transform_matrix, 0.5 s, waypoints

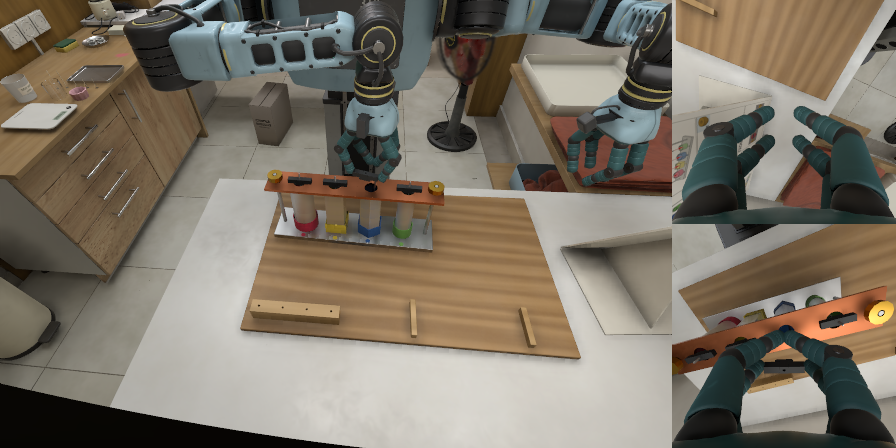R 333 65 204, 3 0 -100, 26 97 1, 0, tips 19 -6 130, 19 7 130, -19 30 131, -19 -30 131. L 298 450 200, 0 0 -100, -91 -42 0, 19, tips 19 18 131, 19 -18 131, -19 -18 131, -19 18 131. Base. Camera 816 97 608, -63 -14 -76, -16 99 -4
right matrix: -0.966 0.257 0.025 0.333 0.257 0.966 -0.001 0.065 -0.025 0.006 -1.000 0.204; gripper: 0.000; thumb: 0.019 -0.006 0.130; index: 0.019 0.007 0.130; middle: -0.019 0.030 0.131; ring: -0.019 -0.030 0.131
left matrix: 0.417 -0.909 -0.002 0.298 -0.909 -0.417 -0.003 0.450 0.002 0.003 -1.000 0.200; gripper: 0.019; thumb: 0.019 0.018 0.131; index: 0.019 -0.018 0.131; middle: -0.019 -0.018 0.131; ring: -0.019 0.018 0.131
base: 0.000 0.000 0.000

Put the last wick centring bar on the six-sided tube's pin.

right matrix: -1.000 -0.002 0.026 0.308 -0.002 1.000 0.002 0.078 -0.026 0.002 -1.000 0.201; thumb: 0.019 -0.005 0.130; index: 0.019 0.003 0.129; middle: -0.019 0.025 0.130; ring: -0.019 -0.025 0.130
left matrix: 0.417 -0.909 -0.001 0.298 -0.909 -0.417 -0.003 0.449 0.002 0.002 -1.000 0.200; middle: -0.019 -0.019 0.131
